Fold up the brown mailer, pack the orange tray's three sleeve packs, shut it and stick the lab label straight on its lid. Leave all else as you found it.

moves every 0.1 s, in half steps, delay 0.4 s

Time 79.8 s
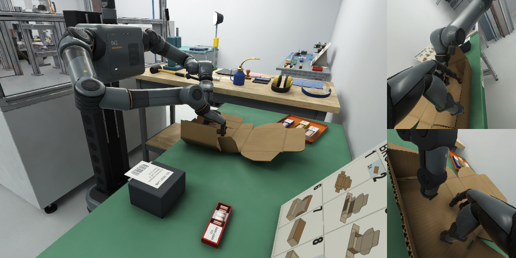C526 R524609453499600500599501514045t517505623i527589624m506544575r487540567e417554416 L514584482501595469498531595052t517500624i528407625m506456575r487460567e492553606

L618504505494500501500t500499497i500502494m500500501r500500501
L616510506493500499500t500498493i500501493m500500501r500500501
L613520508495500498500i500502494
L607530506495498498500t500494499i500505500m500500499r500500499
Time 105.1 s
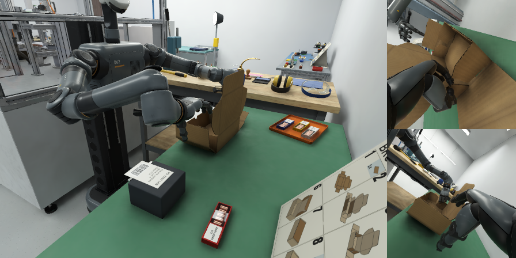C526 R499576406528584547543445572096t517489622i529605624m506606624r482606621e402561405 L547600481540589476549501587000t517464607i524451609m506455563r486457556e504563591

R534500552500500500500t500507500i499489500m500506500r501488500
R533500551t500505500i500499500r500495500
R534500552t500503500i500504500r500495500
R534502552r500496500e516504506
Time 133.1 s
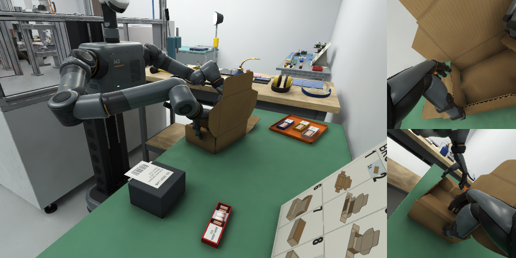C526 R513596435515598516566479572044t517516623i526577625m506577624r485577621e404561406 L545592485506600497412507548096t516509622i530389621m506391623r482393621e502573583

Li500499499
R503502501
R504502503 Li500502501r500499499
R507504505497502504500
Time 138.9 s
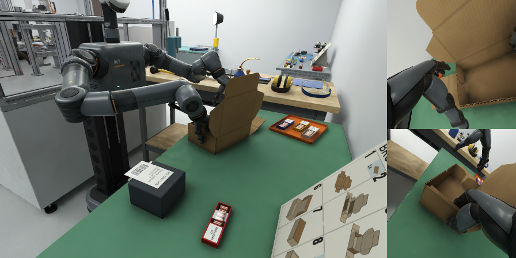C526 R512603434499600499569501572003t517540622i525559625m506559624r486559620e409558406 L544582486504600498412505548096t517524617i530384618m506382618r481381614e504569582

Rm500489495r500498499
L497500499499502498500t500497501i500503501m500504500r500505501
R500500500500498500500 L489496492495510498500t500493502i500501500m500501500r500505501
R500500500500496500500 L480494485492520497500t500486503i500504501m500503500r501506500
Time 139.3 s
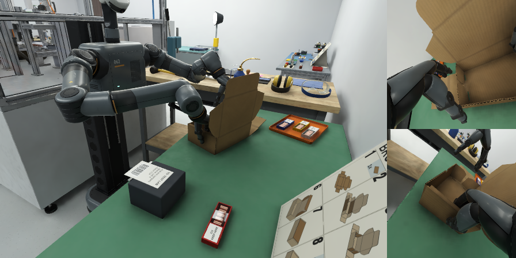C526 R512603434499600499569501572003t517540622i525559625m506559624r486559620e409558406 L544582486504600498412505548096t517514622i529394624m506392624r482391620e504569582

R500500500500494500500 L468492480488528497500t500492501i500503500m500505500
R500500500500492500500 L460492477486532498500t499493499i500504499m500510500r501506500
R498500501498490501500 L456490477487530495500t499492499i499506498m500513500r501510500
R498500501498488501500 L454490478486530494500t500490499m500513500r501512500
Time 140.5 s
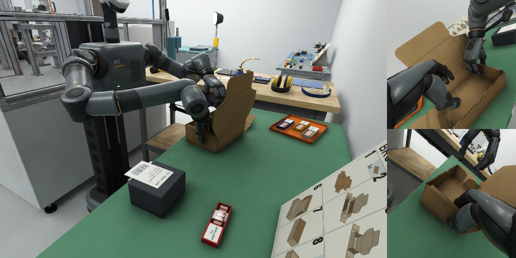C526 R512603434499600500554501584003t517539622i525559625m506558624r486558619e413558408 L523577472505596472448527581044t517482623i526421624m506422624r485422621e499575588

L450518442481552489500t500491500i500505500m500505500r500505500
R500500500500496500500 L454518442482554491500t500497500i500505500m500505500
Rr500500501 L464514449485546492500t500496500i500505500m500505500r500506500
L474510459488538493500t500496500i500505500m500505500r500505500
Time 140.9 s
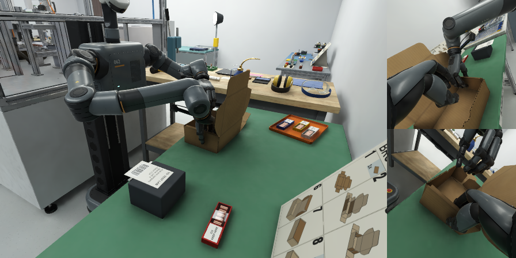C526 R512603434499600499547501588003t517539622i525559625m506558624r486558619e415558409 L511579461502591459476540588020t517472624i525435625m506436624r486434621e498578587

L485506478492522497500i500505500m500505500r500506500
Rr500498499 L495502494t500495500i499505500m500505500r501506500
Lt500496500i499506500m500505500r501506500
L500500500500500500500t500495500
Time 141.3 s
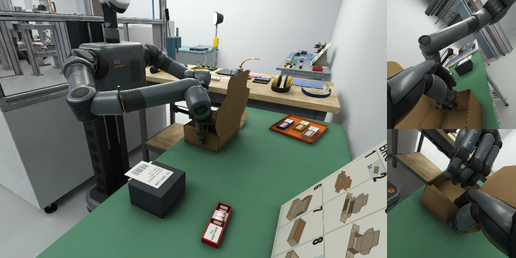C526 R512603434499600500545501590003t517539622i525559625m506558624r486558620e416558409 L502582449491586450512551585008t517466624i525441625m506442625r486440621e501576581

L500500500t501492497i500506498m500503499
Lt503479491i499513494m500506497
Lt504473487i499517492m500508496
R498500501 Lt506466481i498521489m500510494
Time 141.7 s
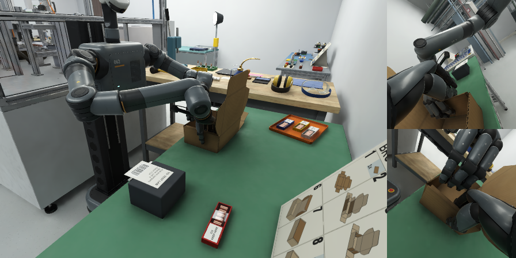C526 R512603434499600500545501590003t517539622i525559625m506558624r486557620e416558409 L500583447489585448518553583000t517460624i524447625m506448625r487448621e502574578

Lt506467482
hold
hold
L500516496500504500500t506471484i498520490m500509495
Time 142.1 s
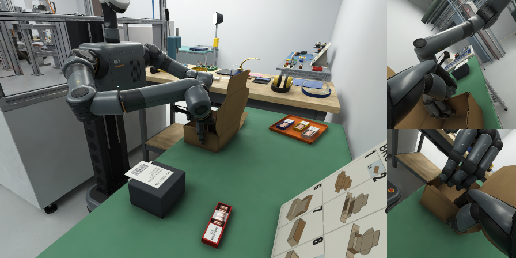C526 R512603434499600500544501590003t517539622i525559625m506558624r486557620e416558409 L501583447489585448518553583000t516455622i524448625m506450624r487449621e502574578

L498532492500506500500t506472484
L499532494500504500500
L499526498
R500502500 L500522500
R500504500 L501526502t506470483i498521489m500510495
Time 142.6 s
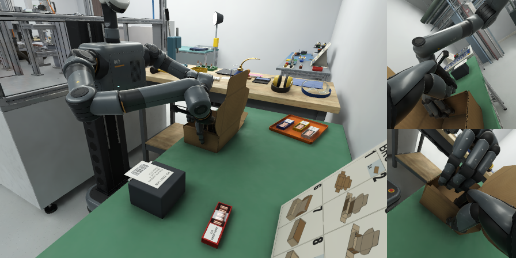C526 R511603434499600500544501590003t517539622i525559625m506558624r486557620e416558409 L500585447488585448520553582000t516454622i524448625m506449624r487449621e502575578

R500508500 L501532502t506472484i498521490r500504500
R500512500t503528486m500488493r500499500 L501538502t505476488i499518492m500510497
R500516500 L503542501t504481491i499515493m500508497
R500518500t502522491i499485494m500491495 L503544501t504486494i499513495m500507498
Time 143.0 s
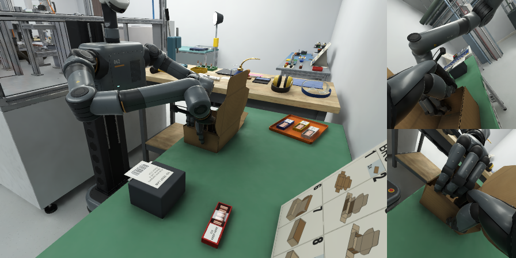C526 R511603434499600499545501590003t517539622i525559625m506558624r486557620e416558409 L500589446487584447521554581000t515454622i524448625m506449624r487449621e501576577

Rt501508498i500495499m500497499r500499500 L502544499t503490496i499510496m500506498
Rt500499500i500501500m500501500r500500499 Lt502495498i499508497m500505499
Rt500499500i500501500m500501500r500501500 Lt502498500i499506498m500504500
R501516497t501499500i500502500m500502500r500502500
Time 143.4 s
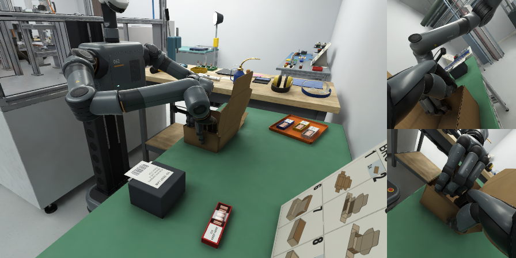C526 R511604434500600499545501589003t517539622i525559625m506558623r486558620e416558409 L500589447488583446521556580000t515454622i524447625m506447624r487453621e500577578

Rr500503500 Lt500498499
Rt500497501i500499500m500499501r500499501
Rm500496501r500497501
R504504498
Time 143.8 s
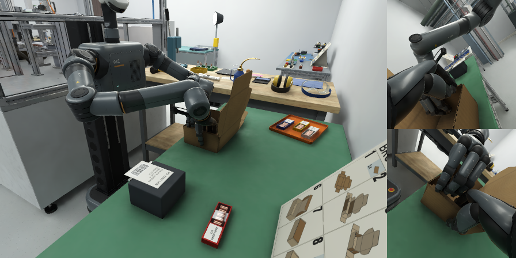C526 R511605434499600499545501590008t516536623i525561625m506560624r486558620e416559409 L501590447488583446521555581000t518455622i524444626m506449624r487453621e500577578

R503506496t501505499i500495499m500499499r500496500
R503508496t502519493i499488496m500496497
Rt504531486i499482493m500492496 Lt500497499
Rt505533483i498480491m500491496r500494498 Lm500502499
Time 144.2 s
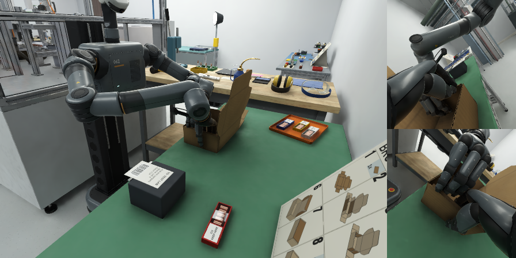C526 R511606434500600499544501590010t517534623i525561625m506559625r486558621e416559409 L500590447487583446521556581000t518455622i524443626m506449624r487453621e500578578

Rm500491496
Ri498480491
Rt505532484m500491496 L501532497
Rr500494497 L501518497
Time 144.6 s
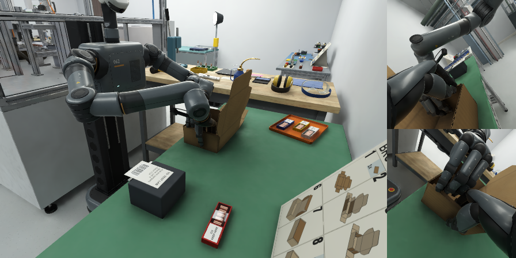C526 R511606434500600499544501590004t517538623i525558625m506557624r487556621e416559409 L500590447487583446521555581000t518455622i524443627m506449624r487453621e500578578

L501500497
L501480497
L503466501
L519468520502494499500t500499499i500504498m500499500r500497500
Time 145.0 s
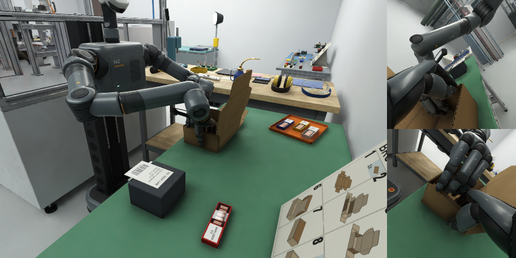C526 R511606434500600499544501590003t517538623i525558624m506557624r487555621e416559409 L500590447487583446520555581000t518455622i524443626m506449624r487453621e500578578

L534478542503486501500t500502500i500501498m500498500r500495500
L547484560503482501500t500510501i501493500m500491501r499489500
L556484570503478501500t500505501i500498499m500495500r499493500
L562484577504476500500t500508501i501493500m500492500r499492500
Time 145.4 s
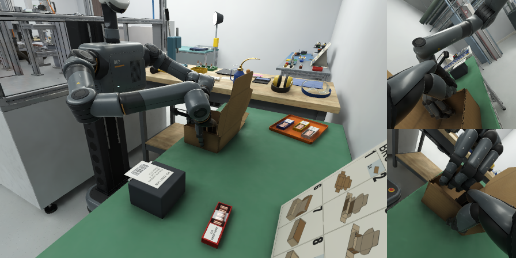C526 R511606434499600500544501590003t517538623i525558624m506557624r487555621e416559409 L501585447487585448520553582000t517457623i524446626m506450624r487453621e502575577

L559484576504478500500t500503500i500498500m500497500r500497500
L558482574504478500500t500508500i501493500m500493500r499492500
L556484575505476502500t500502500i500498500m500498500r500497500
L554488583505474502500t500507500i501493500m500494500r499493500
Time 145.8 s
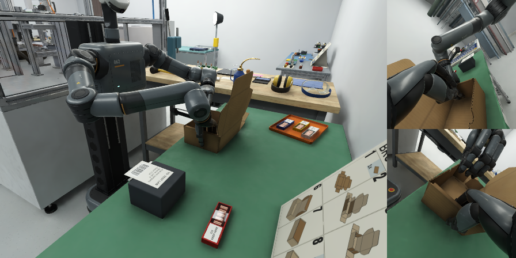C526 R511606434499600500544501590003t517538623i525558624m506557624r487555621e416559409 L512581461495586449507551585004t517463623i524443624m506443624r487443621e500572590

L550490589503474501500t500510500i501490500m500490500r499490500
L545494594503474501500t500515500i501485500m500485500r499489500e458454574
L540498596505474502500t500517500i502483500m500483500r499485500
L536502598505474502500t500513500i501487500m500487500r499487500
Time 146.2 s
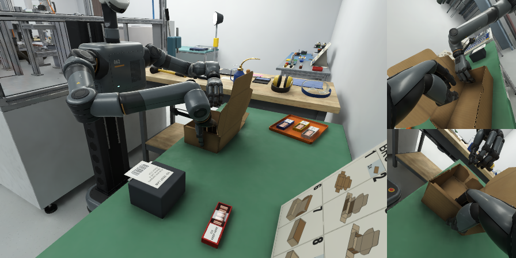C526 R511606434499600500544501590003t517538623i525558624m506557624r487555621e416559409 L525577479503587452491549587015t517469624i525437624m506437624r486437621e496567604

L533506595504474500500t500508500
L529516588506474499500
L524528573505474502500
L517546545505476502500r500499500
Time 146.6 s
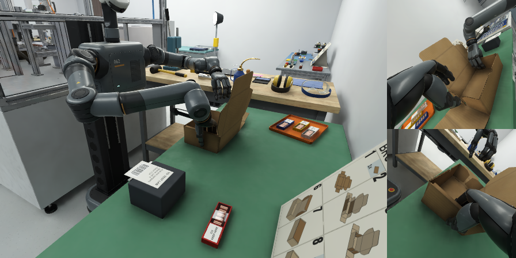C526 R511606434499600500544501590003t517538623i525558624m506557624r487555621e416559409 L535576500512589455473546585050t517486624i527420625m506420625r485422621e487557621

L509554518504480500500
L503538505502488499500
hold
hold
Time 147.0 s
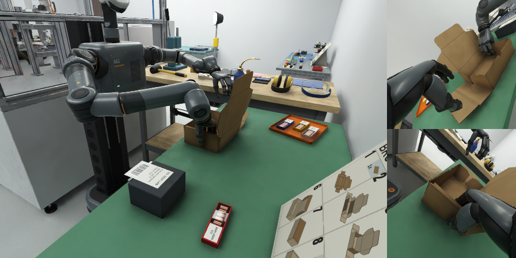C526 R511606434499600500544501590003t517538623i525558624m506557624r487555621e416559409 L541580518520590461457543579059t517491624i527415625m506415624r484416621e475549632

hold
L508536498
L514568497
L513568496
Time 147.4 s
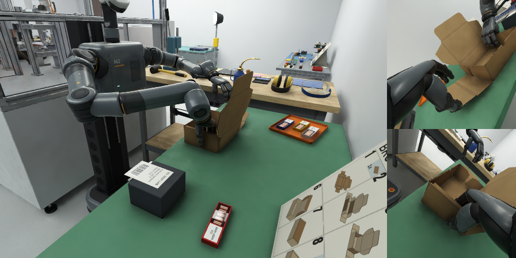C526 R511606434499600500544501590003t517538623i525558624m506557624r487555621e416559409 L541586520523590464451543576060t517491624i527415625m506415624r484415621e472558632

L512554492
L520530486
L529510482
Rm500492497 L527500482
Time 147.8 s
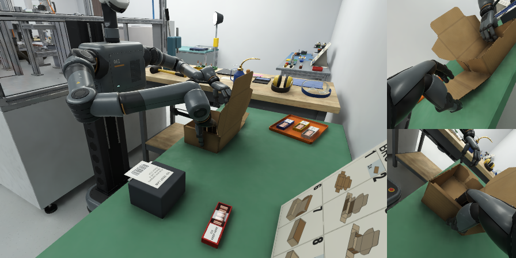C526 R511606434499600499544501590003t517538623i525558624m506557624r487555621e416559409 L543596519523591464451542576060t517491624i527415625m506415624r484415621e472563631

L520494486500504500500
L510480488501516502500
L505466491500528500500e539410503
L502456490500534500500e538416495
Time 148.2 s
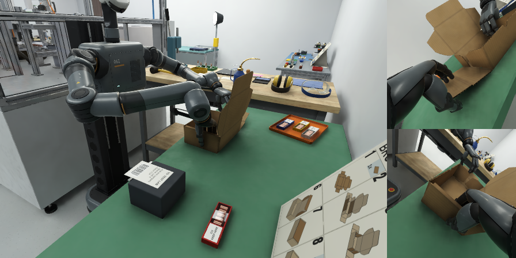C526 R511606434499600499544501590003t517538623i525558624m506557624r487555621e416559409 L548601516523590464451543576060t517491624i527415625m506415624r484415621e475568627

L490440476503542501500e536466478
L476422456507552501500
L463420438510558502500
L458428427512560501500
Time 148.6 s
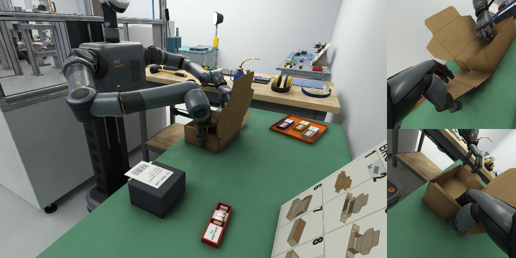C526 R511606434499600499544501590003t517538623i525558625m506557624r487555620e416559409 L550596514517591462463542583060t517492624i527415625m506415624r484415621e482558625

L458442418512564501500
L456454410513566498500t499498500
L451472408512558497500
L449484409511546495500e542488389
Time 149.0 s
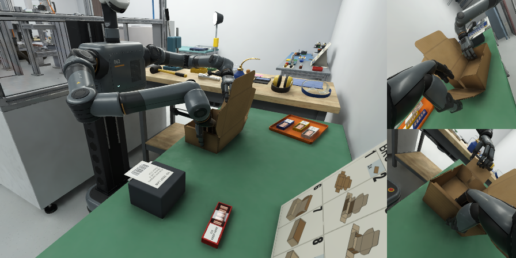C526 R511606434500600499545501590003t517538623i525558625m506556624r487554620e416559409 L544581504502593463497537593061t517492624i527415625m506415624r484415621e491556617

Rt503532484i498479490m500494497 L457502416513534494500e529484404
L467520427515522490500t500497500
L470542439519512489500
L470558448521504488500t500495500
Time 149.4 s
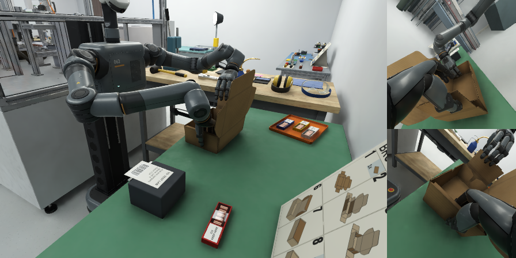C526 R511606434499600500545501589003t517538623i525558625m506556624r487553620e416559409 L533573485488596474540528587061t516493624i527415625m506415624r484415621e505558592

L478568464520500486500
L488572479521498483500t500494500
L497568495520498486500
L503556505517500489500
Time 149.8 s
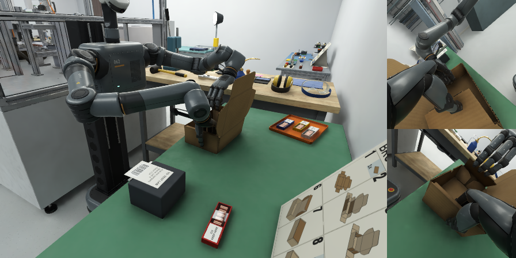C526 R511606434499600500545501589003t517538623i525558624m506556624r487554620e416559409 L526579470492599490554513583062t517494624i527415625m506415624r484415621e510555573

L511508519501500497500
L519454531485500510500t501499500
L534430552478498515500
L545434569477498516500t501502500e498488565
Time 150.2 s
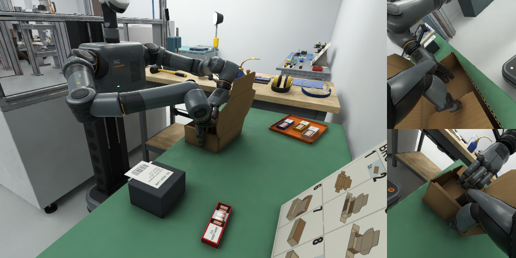C526 R511606434499600499545501589003t517538623i525558624m506556624r487554620e416559409 L524593467503600506554494584058t516490623i527415625m506415624r484415621e510556566

L553446581477500516500t501502500e494494565
L557456586477500516500t500503500e491496560
L556464584482500513500
L556466579485500510500t500498500i500503500m500502500r500502500
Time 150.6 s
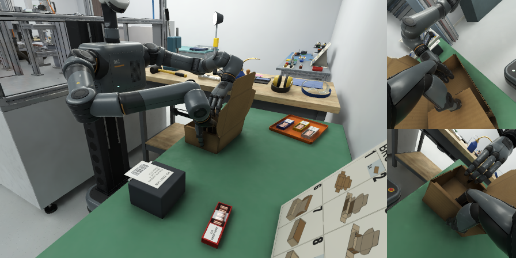C526 R511606434499600499545501589003t517538623i525558624m506556624r487554620e416559409 L529584476497600496554505584057t517488623i527415625m506415624r484415621e510556573

L563472565482500513500t500495500i499505500m500505500r500505500
L573480549477500516500t500495500i499505500
L584490546473500518500t500495500i500505500m500505500r500505500
L581496543474500519500t500498500i500502500m500501500r500504500
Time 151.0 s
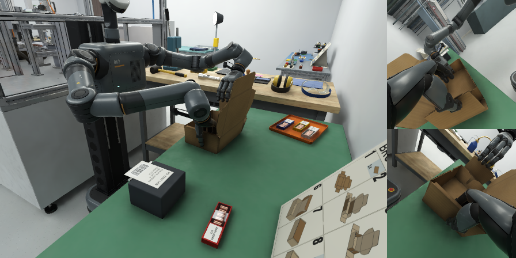C526 R511606434499600499545501589003t517538623i525558624m506556624r487554620e416559409 L541575494488597480552523582059t517491623i527415625m506415624r484415621e508554586

L551500527484500512500t501486498i499508499m500504499
L517502507t499500500i500501500m500501500
Lt500489499i499507500m500505500
L500500500500500500500t499505501i500498501m500500501
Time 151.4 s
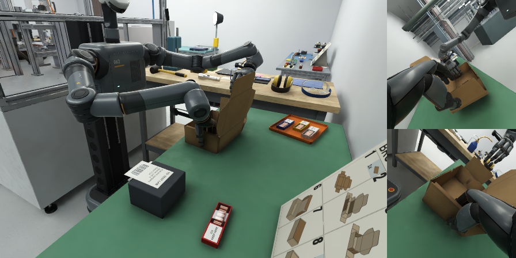C526 R511606434499600499545501590003t517538623i525558624m506556624r487554620e416559409 L557571505476589462548545575047t517485623i526421625m506421624r485421621e508554584

L500500500500500500500i500498500
L502502499
L505518496495502503500t500503500i500498500
L507534492488504508500
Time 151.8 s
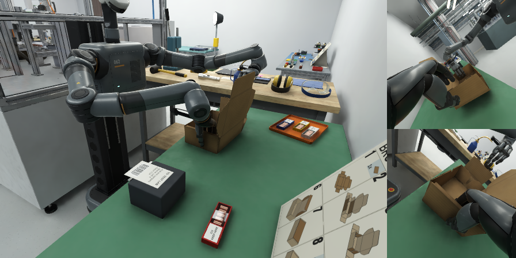C526 R511606434499600499545501590003t517538623i525558624m506556624r487554620e416559409 L560571507473587458547550573035t517477623i526427625m506424624r485423621e510553579

L508544489486504509500
L510544488486504509500
L514544491486504509500
L499540480486504509500
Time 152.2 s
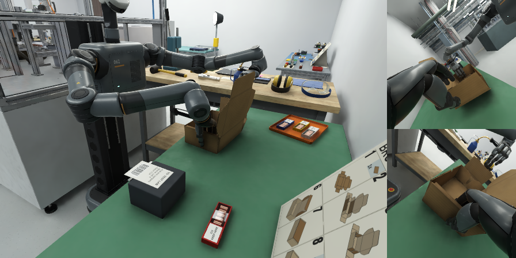C526 R511606434500600499545501590003t517538623i525558624m506556624r487554620e416559409 L561573506471585455547553571044t516483624i526423625m506423625r485423621e510553578

L477538462487502511500
L469528455490500507500
L467512456
L468500458
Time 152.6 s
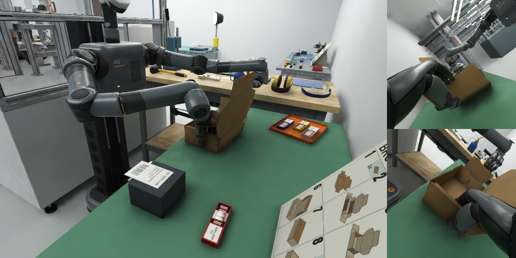C526 R511606434499600499545501590003t517538623i525558624m506556624r487554620e416559409 L563583504463577447544564563044t516483624i526423625m506423625r485423621e510552566

L468500458
L467500456
L470500457
L472502460
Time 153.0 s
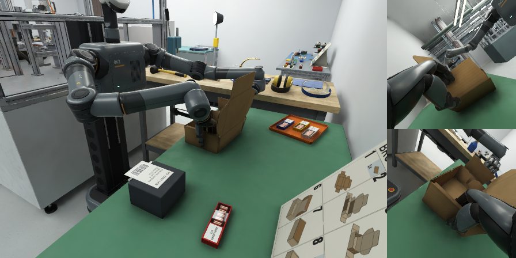C526 R511606434499600499545501590003t517538623i525558624m506556624r487554620e416559409 L556587494460572443542569559044t516483624i526423625m506423625r485423621e509560566

L478504468502500499500
L483506475508500494500
L486510480520500486500
L489514486530500479500
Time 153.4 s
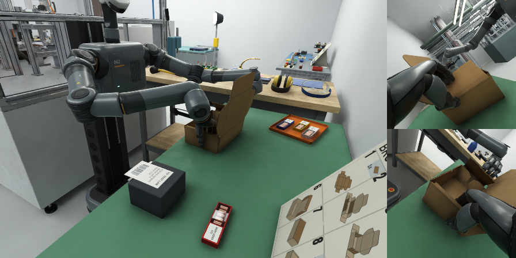C526 R511606434499600499545501590003t517538623i525558624m506556624r487554620e416559409 L549587485460572443542569559044t516483624i526423625m506423625r485423621e506566568

L491516486536500474500
L491522486541500471500
L492526488543500470500m500501499e510470497
L493530490543500470500
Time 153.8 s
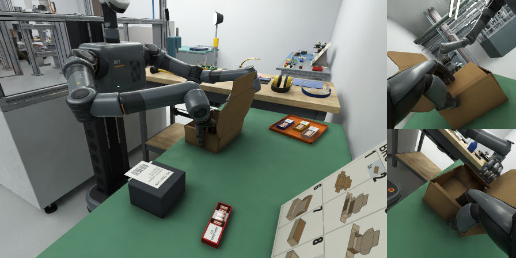C526 R511606434499600499545501590003t517538623i525558624m506556624r487554620e416559409 L546589480466581452547559566045t517484624i526423625m506422625r485423621e506568568

L495534494540500472500t501500500
L499536498531500476500i500502500m500499501r500505500
L503532501523500482500t501493499i500504499m500501500
L505524506515500490500r500505500
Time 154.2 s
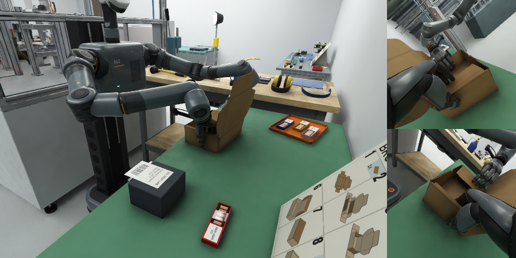C526 R511606434499600499545501590003t517538623i525558624m506556624r487554620e416559409 L545594478486597480556524579044t517484624i526423625m506423624r485423621e508562569

L506516508i500503500m500502500
L506510508500500500500t500496500i500503500m500502500
L507504510495500503500r500501500
L507500510492500506500t500497500i500503500m500502500
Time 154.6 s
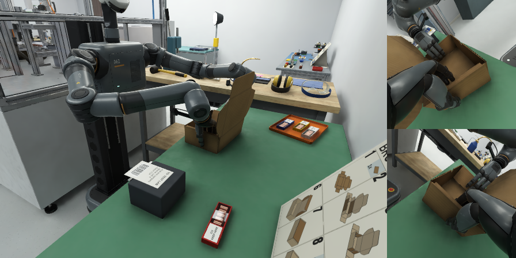C526 R511606434500600499545501590003t517538623i525558624m506557624r487554620e416559409 L545601479501600501558498582040t518481623i526425624m506423624r485427621e509559566

L505500506490500507500i500504500m500502500
L504498503488500508500t500498500m500502500
L504496503486500509500t500497499i500505499m500503500r500502499
L504496503485500510500t500496499i500506499m500503500
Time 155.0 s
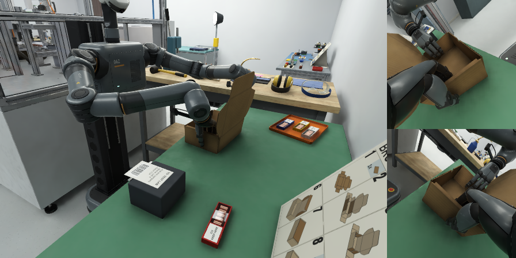C526 R511606434500600500545501590003t517538623i525558624m506557624r487554620e416559409 L546602480500600500558499582033t518475623i526426624m506425624r485428621e509560567

L504498503487500511500t500495499i499506499m500503500
L504498503490500507500t500495499i499506499
Lt500495499i499507499m500503499
L502500499504500498500t500494499i499507499m500503499
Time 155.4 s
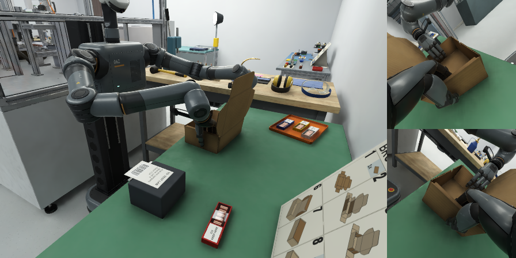C526 R511606434500600500545501590003t517538623i525558624m506557624r487554620e416559409 L546602481494599491558510581028t518473622i526428624m506427624r485429621e508562568

L499500498512500492500t500493499i499508499m500503500
Ri498478490m500494498r500496499 L498500496516500488500t501492499m500503500r500501500
L497502495518500487500t501491498i499508498m500504500
L498502496515500490500t501489497i499508498m500504499
